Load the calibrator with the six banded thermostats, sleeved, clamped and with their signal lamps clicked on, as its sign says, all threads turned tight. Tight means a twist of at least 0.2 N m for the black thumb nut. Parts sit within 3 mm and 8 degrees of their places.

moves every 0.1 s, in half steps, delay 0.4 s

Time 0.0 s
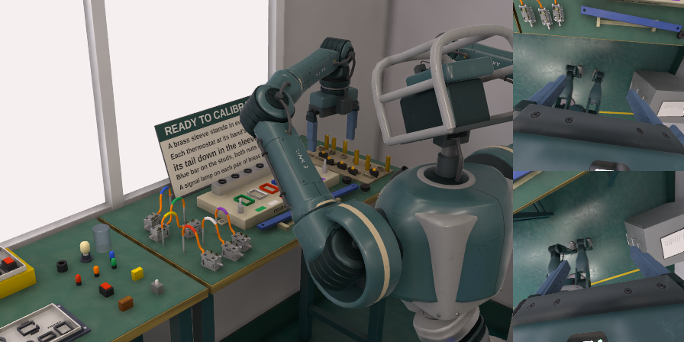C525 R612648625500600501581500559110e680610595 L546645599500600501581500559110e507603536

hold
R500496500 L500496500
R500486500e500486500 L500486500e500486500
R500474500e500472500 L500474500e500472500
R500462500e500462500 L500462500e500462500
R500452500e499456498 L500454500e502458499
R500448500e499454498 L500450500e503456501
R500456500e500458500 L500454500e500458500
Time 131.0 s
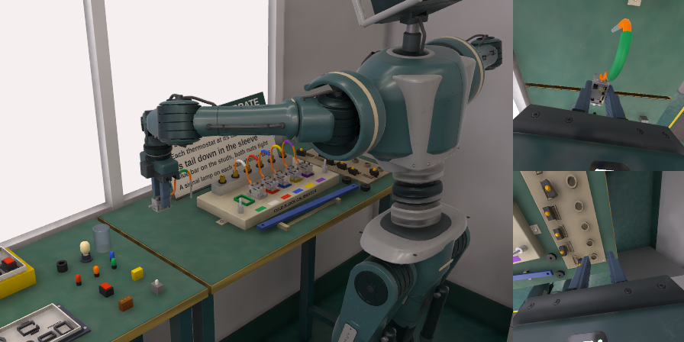C525 R595685724501600501571499571031e664617700 L442689612500600501557501418024e464610544

L533500521500584500500e498496519
L533498521500584500500e499496516
L533500521500584500500
L533500521499584498500
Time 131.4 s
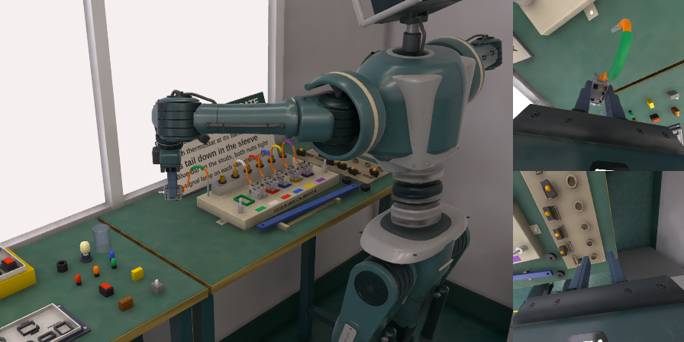C525 R595685724501600501571499571031e664617700 L450685617500600501491501400024e464609546

L531500520499584498500
L531500522500584500500
L533500521500584500500
L535498520500584500500e500496522
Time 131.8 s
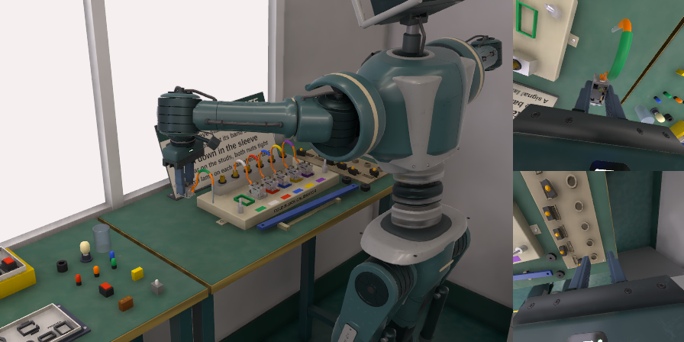C525 R595685724501600501571499571031e665618700 L458685622499600501433500426024e464609550

L533498521500584500500e500496522
L531500522500584500500e501496524
L533502521499584498500e502496526
L533498521499584498500
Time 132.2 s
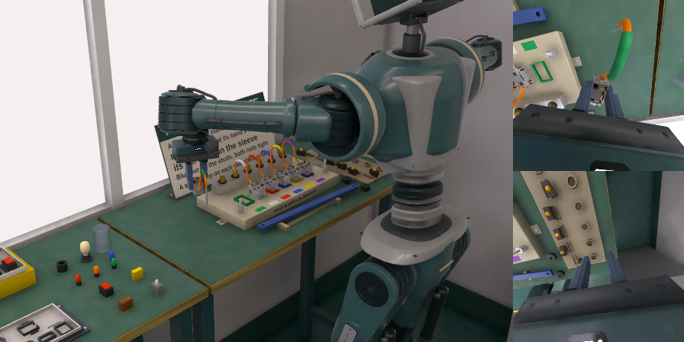C525 R595685724501600501571499571031e665617700 L465685627500600501402500481024e463609555

L532498520500584500500
L533500521502584499500
L533500521500584500500
L533500521500584500500
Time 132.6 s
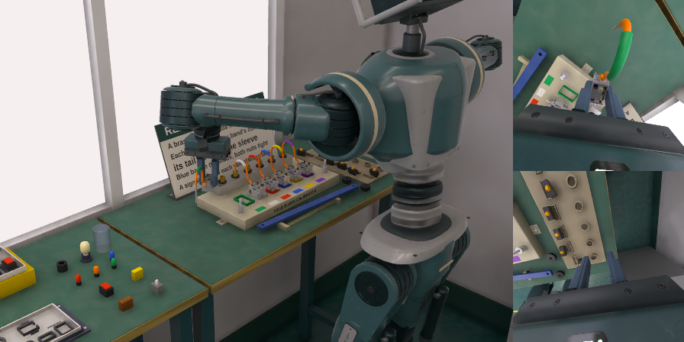C525 R595685724501600501571499571031e665618700 L472686631500600500410500543024e464608560

L533500521500584500500
L533500521499586498500e505496527
L531498520500584500500e506494530
L531498520500584500500e506498526
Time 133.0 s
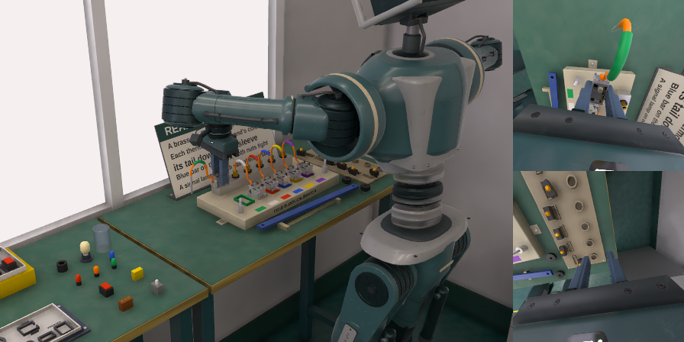C525 R595685724501600501571499571031e665618700 L479685636499600501454499589024e464609566

Re500500500 L532500520500582500500e507502528
L530502519500574500500e506502526
L524504517500562500500
L517516512500544500500
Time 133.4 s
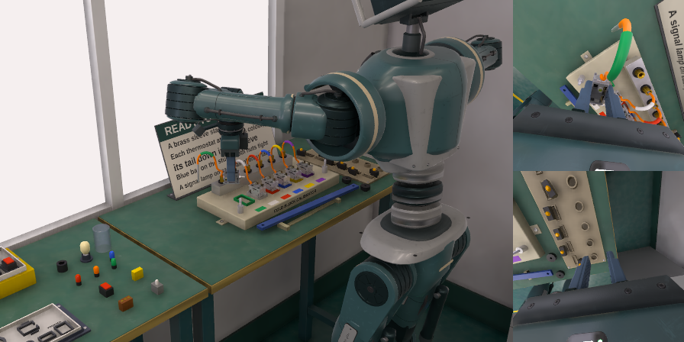C525 R595685724501600501571499571031e665618700 L487685641500600501517499599024e466609572

L510522506500526500500
L504516503500512500500
hold
hold
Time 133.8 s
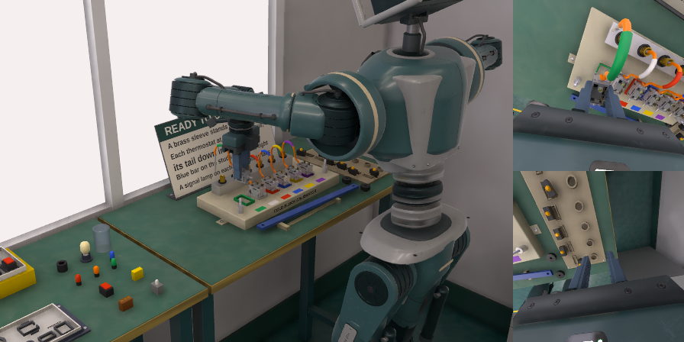C525 R595685724501600501571499571031e664617700 L493686644500600501564500577024e467610577

hold
hold
L499502498
L499506498
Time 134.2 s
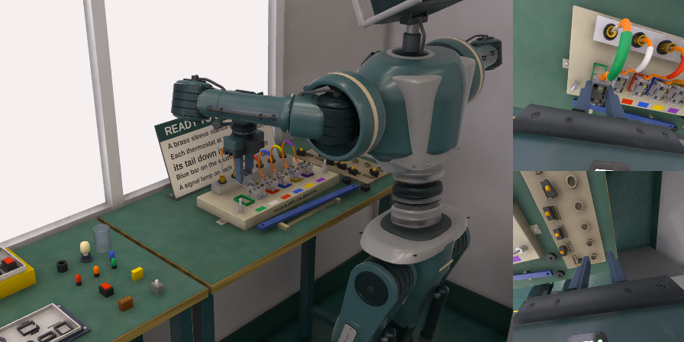C525 R595685724501600501571499571031e664617700 L493689645500600501570500571024e467611578

L500510500
L500512500
L500512500
L500510500
L500510500
L500510500
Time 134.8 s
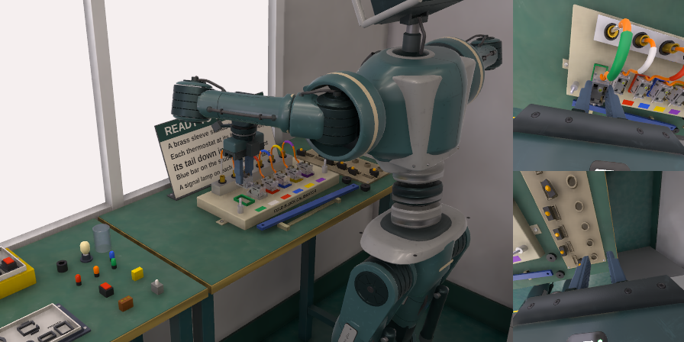C525 R595685724501600501571499571031e664617700 L493691645500600501570500571024e467612578

L500512500
L500512500
L500510500
L500510500
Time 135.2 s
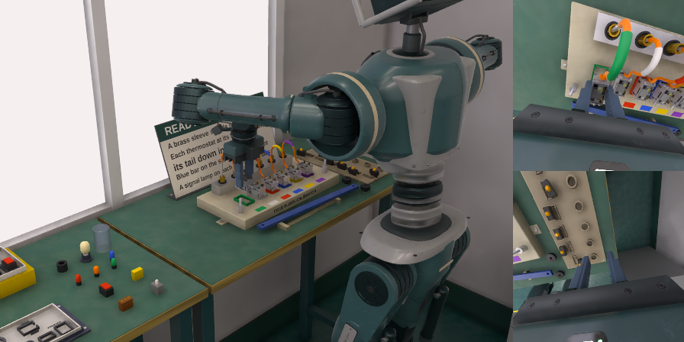C525 R595685724501600501571499571031e664617700 L493694645500600501570500571024e467614579

L501510502
L501510502
L500510500
L500512500
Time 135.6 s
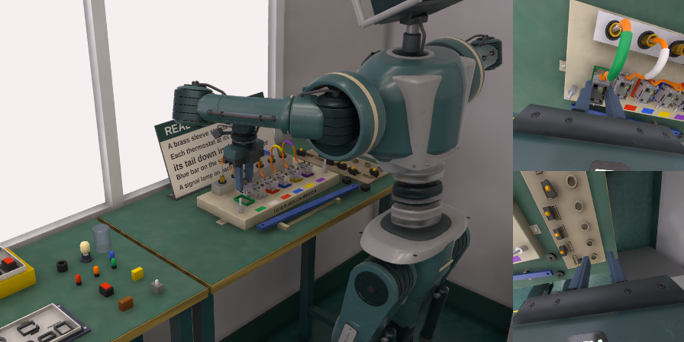C525 R595685724501600501571499571031e664617700 L493696645500600501570500572024e467615579

L500512500
L500510500
L499510498
L499510498
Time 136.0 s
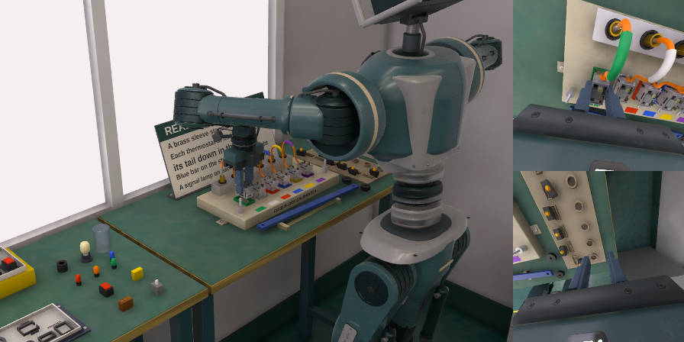C525 R595685724501600501571499571031e664617700 L493699645500600501570500571024e468616580

L500512500
L501512502
L500510500
hold
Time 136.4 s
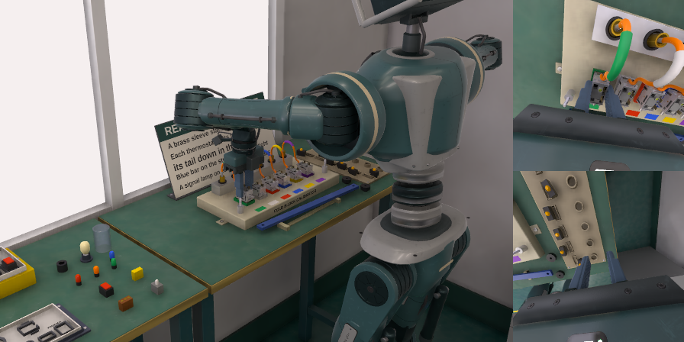C525 R595685724501600501571499571031e664617700 L493701645500600501570500572024e468618580

L500502500
hold
hold
L500502500500500500513
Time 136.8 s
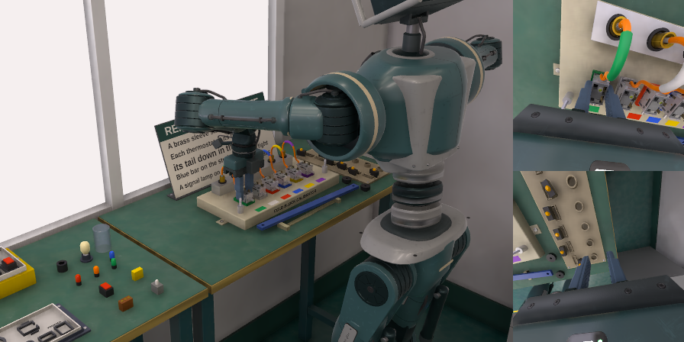C525 R595685724501600501571499571031e664617700 L493703645500600501570500571024e468619580

hold
hold
hold
hold
hold
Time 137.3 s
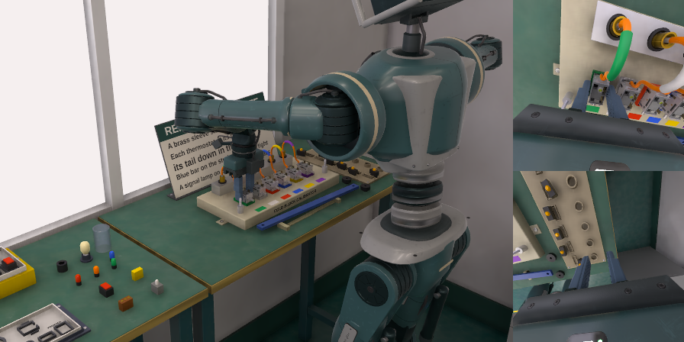C525 R595685724501600501571499571031e664617700 L493703645500600501570499571037e468619580

R489506479498520501507 L500474500
R477514455498542501500 L501448497500498500500
R468520433500560500500 L504434491500486500500
R462524421500572500500 L512438483500470500500e495464485
R458526418500578500500 L519462470500446500500e495472480
R458528416500580500500 L527488460500428500500
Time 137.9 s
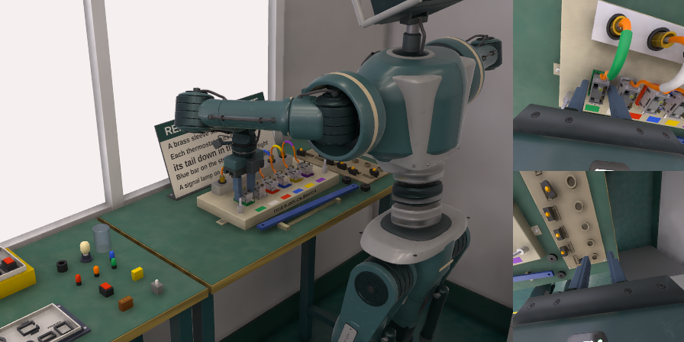C525 R593686721500600500578500563038e663618701 L493699645500600501570499572037e467616579

R459526415498582501500 L529500452500420500500
R459524415499582503500 L530498453500418500500
R461524419500578500500 L530500453500418500500
R460526421500578500500 L530502453500416500500
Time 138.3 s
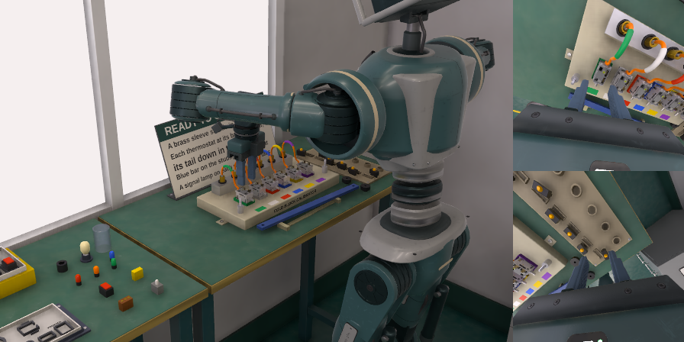C525 R585692704501600501599499515038e656623705 L497689640500600501545499589037e466611574

R464526429498570501500 L528510454500418500500e496508479
R471526438498558501500 L529520456500422500500e495510482
R482524460500540500500 L523540466500440500500
R488522477500522500500 L514558479499462498500
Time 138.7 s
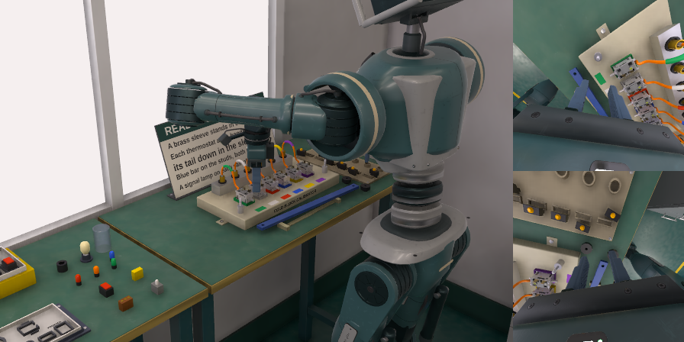C525 R576697685500600501590500456038e644632708 L503689629499600501485499599037e465612568

R494514492500510500500 L506554490499482498500
R499506498 L501540497500494500500
L500520500
hold
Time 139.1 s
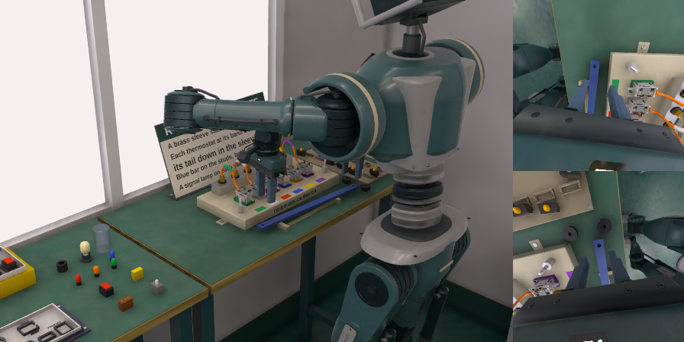C525 R570703674500600501567500426038e635640708 L509696621500600501439499579037e464617566

hold
hold
hold
R500522500 L500522500
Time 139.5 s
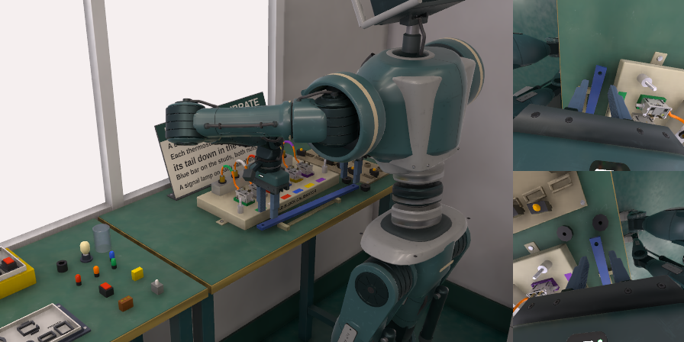C525 R570704673500600501565500424038e635640708 L509703620500600500434500575037e465620566

R500542500 L501542497
R500544500 L501544497
R500534500 L500534500
R500518500 L500518500
hold
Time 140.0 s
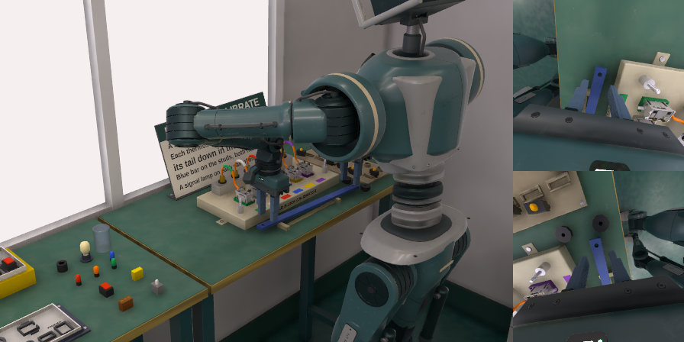C525 R570709673500600501565500424038e635642707 L509708620500600500435500576037e465623567

hold
R500500500500500500474 L500500500500500500474
hold
hold
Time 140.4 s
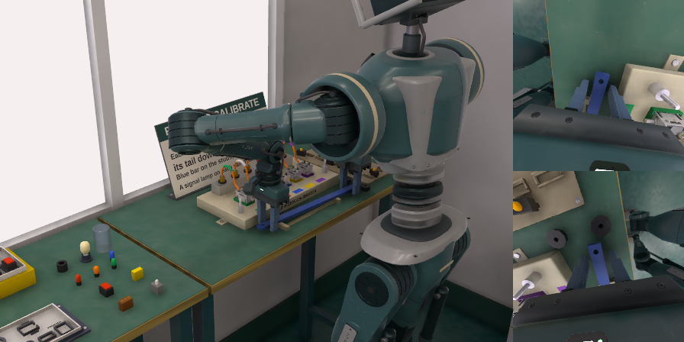C525 R570713673500600501566500424038e635644706 L509712620500600500435500576037e465626568

hold
hold
hold
hold
hold
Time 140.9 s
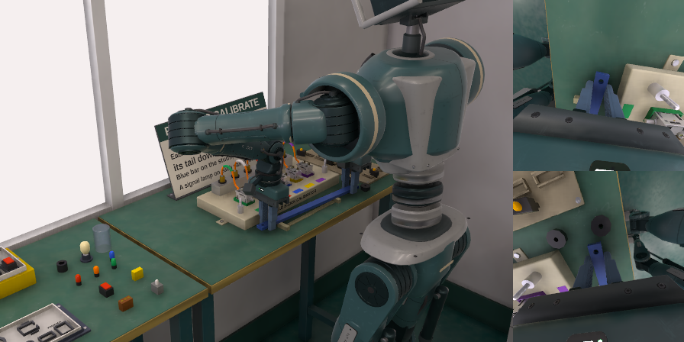C525 R570713673500600501565500424021e635644706 L509712620500600500435500576021e465626568

R500474500 L502474499
R500448500 L502448499
R501430502e501466511 L500430500e493456490
R499426503e499464512 L498426501e493452490
R485432514500498500500 L488430511500498500500
R470444529 L476444519499496498500
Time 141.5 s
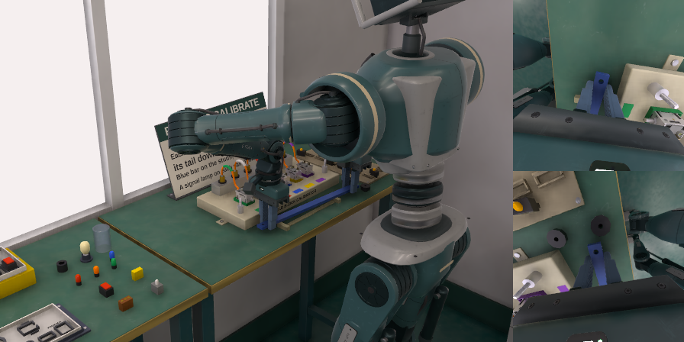C525 R570709673500600501566500425021e635642707 L509708620500600500434500575021e465623566

R452468542500496500500 L460466532499494498500
R439490553500494500500 L452490538500494500500
R435502558500492500500 L449502541500492500500
R442508554501494502500 L455508539502494499500
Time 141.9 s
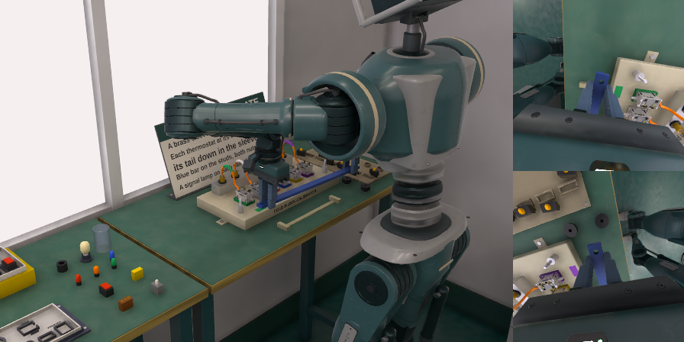C525 R567694675500600501566501425021e633635709 L508693621500600500434499575021e464614565

R460518536503496501500 L469516527502496499500
R477524521 L482522514
R491518509 L494516505500498500500
hold
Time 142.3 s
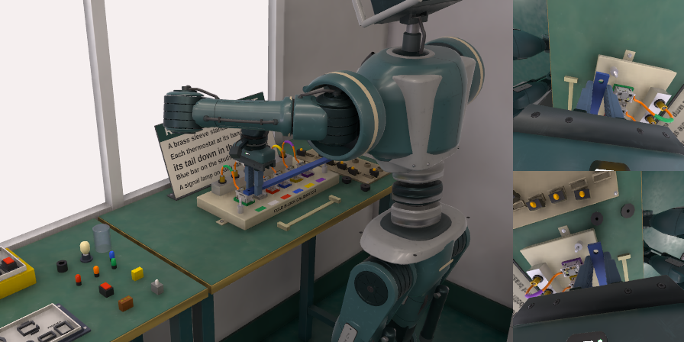C525 R554692686501600500570500428021e624635710 L498691630500600500430500571021e464614566

L502500499
R502500499500500500500
hold
hold
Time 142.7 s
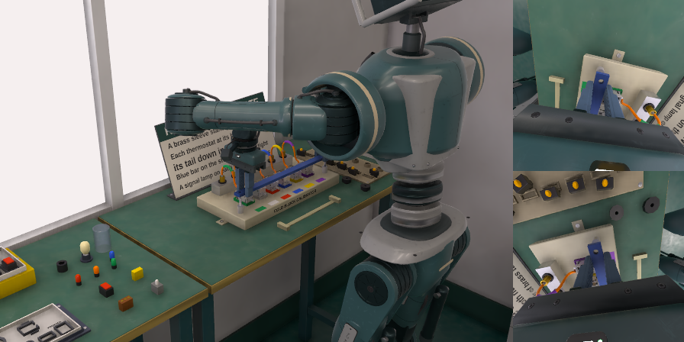C525 R550696690500600501571500430021e622637710 L494694633500600500429500570021e465615568

hold
R500504500 L500504500
R500508500 L502508499
R502512499 L502512499
R502512499 L502512499
R500510500 L500510500
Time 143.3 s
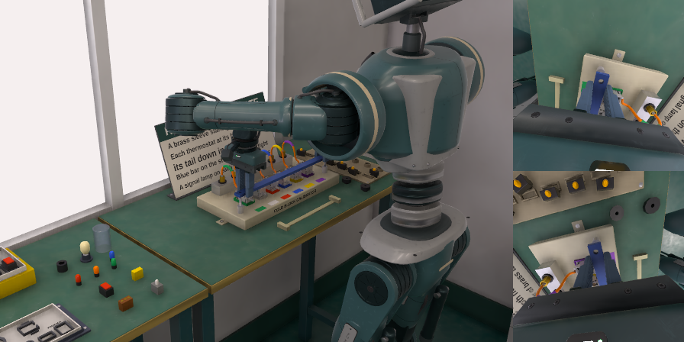C525 R550696690500600500571500430021e622637710 L494694632500600500429500570021e465616568

R500510500 L500510500
R500510500 L500510500
R500512500 L500510500
R500512500 L500510500
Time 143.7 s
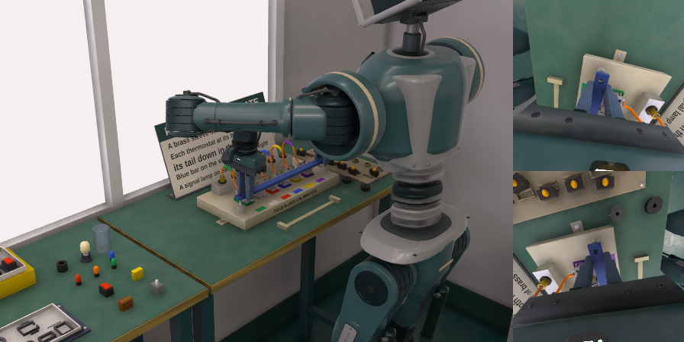C525 R550698690500600500571500430021e622638710 L494697632500600500429500570021e465617568

R500510500 L500510500
R500510500 L500510500502500499500
R500510500 L500510500e500500500
R500510500 L500510500e501496506
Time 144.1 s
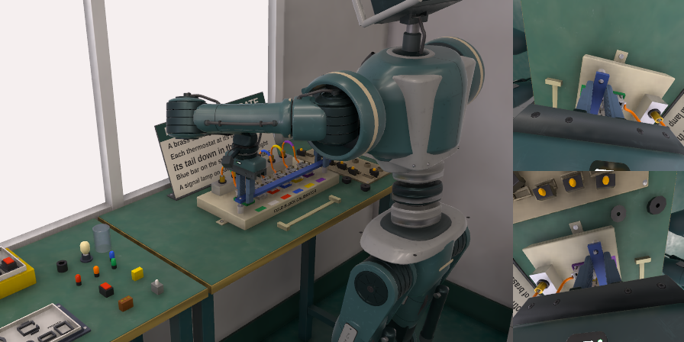C525 R550701690500600500571500430021e622639709 L494699632500600500429500570021e465618569

R500506500 Le501502502
R500500500 L500500500
hold
hold
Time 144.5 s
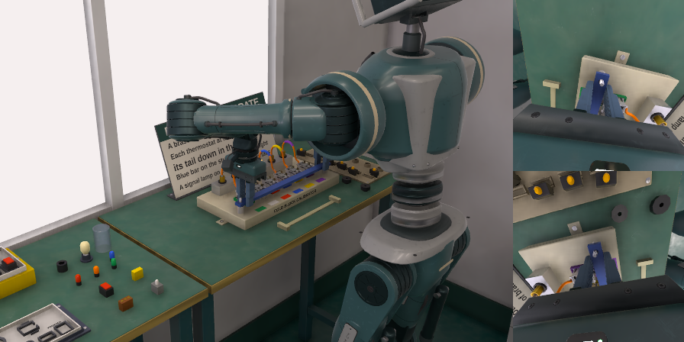C525 R550703690500600501571500430021e622640709 L494702632500600500429500570021e465618569

hold
hold
hold
R500500500500500500515 L500500500500500500515
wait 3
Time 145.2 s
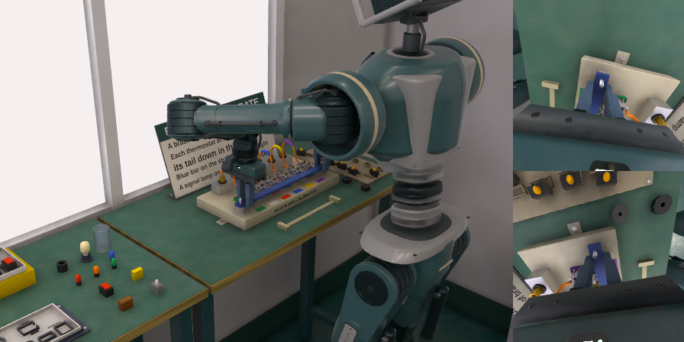C525 R550703690500600501571500430021e622640709 L494702632500600500429500570021e465619569

hold
hold
R500472500 L500472500
R504446500500498500500 L498446496500498500500
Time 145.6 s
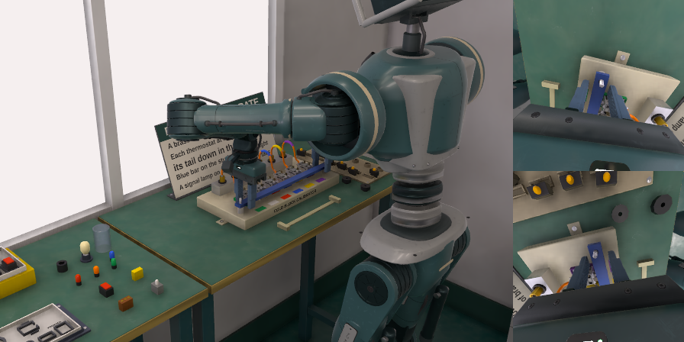C525 R550703690500600501571500430036e622640709 L494702632500600500429500570036e465619569

R527440491500482500500 L487438479500486500500
R553452480500464500510 L470444459500472500500
R578472472500446500500 L452462437500458500500
R596494467502434499500 L441480420500446500500
R596516465499432498500 L438490413500442500500e508490395
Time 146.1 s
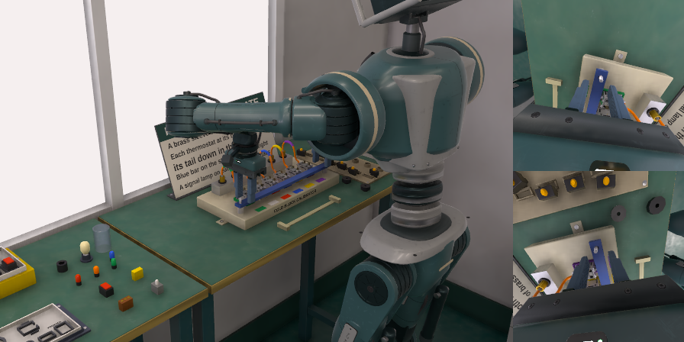C525 R551696690500600501573501432036e624636710 L494695632500600501427499569036e464614565

R590532466499436498500 L435492412500440500500e515488392
R568550475499452498500 L435490412499440498500
R541562484500470500500 L438490413497444499500
R521558492500484500500 L441492420498448501500
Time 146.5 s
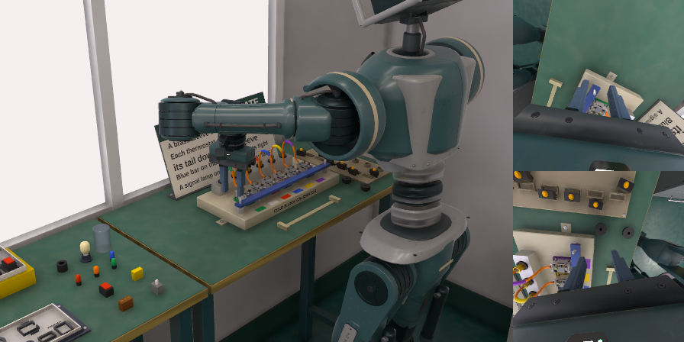C525 R569691684500600501595501468046e641631709 L483687617500600501408499540036e464611544

R508540498 L450494431498454501500
R500520500 L463494449498466501500
L475496468500478500500
L488498486500490500500
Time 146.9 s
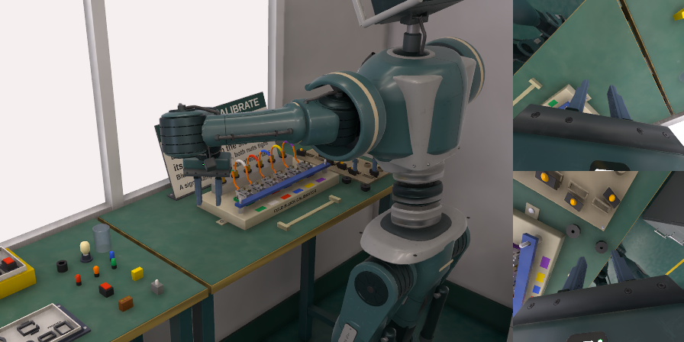C525 R582703679500600501600500500046e650632706 L469685598500600501400500497036e470612522

R501500502 L496500496
hold
hold
hold
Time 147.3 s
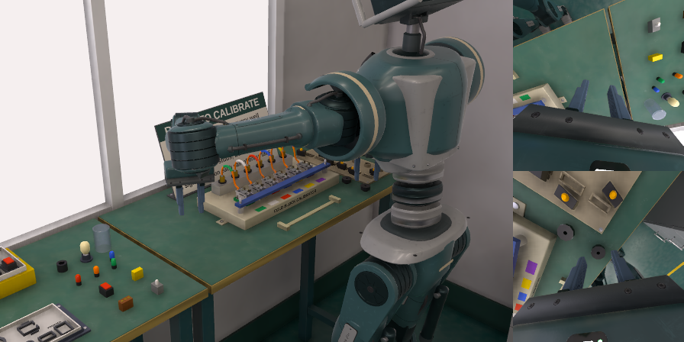C525 R582706679500600501600500501046e650633706 L462684588500600501404501474036e474612515

R500520500
R499538503
R499538503
R500530500
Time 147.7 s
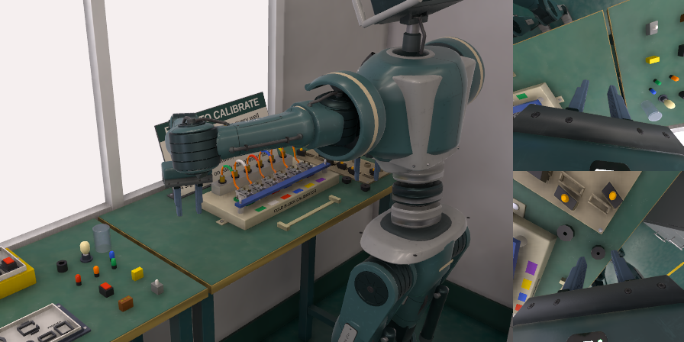C525 R583706679500600501600500501046e650633706 L462684588500600501404500474036e474612515

R500516500
hold
hold
R500500500500500500477
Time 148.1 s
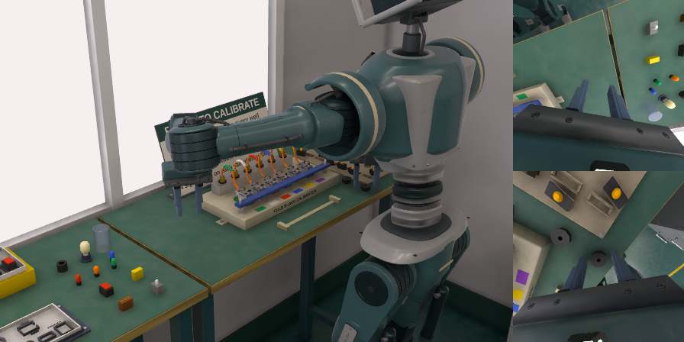C525 R583714679500600501600500501046e649636705 L462684588500600501404500474036e474612515

hold
hold
hold
hold
hold
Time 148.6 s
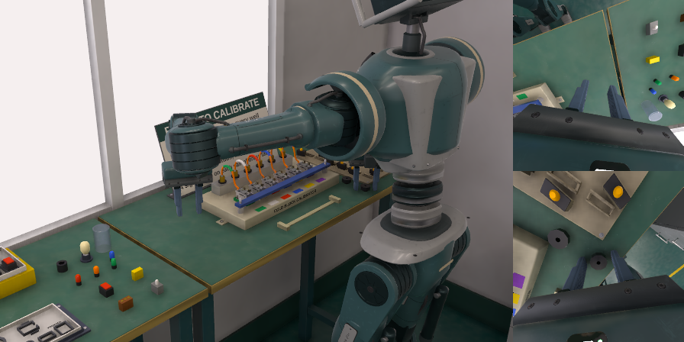C525 R583715679500600501600500501036e648636705 L462684588500600501404500474036e474612515

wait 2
R499472498
R496444497
R491430496500498500500
R482428491499494498500
R464430482499490498500
